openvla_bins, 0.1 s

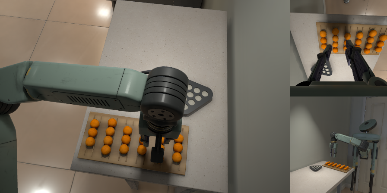R 30 105 595, -1 44 90, -99 -11 5, 39. Camera 713, 0 -43 -90

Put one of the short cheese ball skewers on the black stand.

140 132 130 128 128 129 82
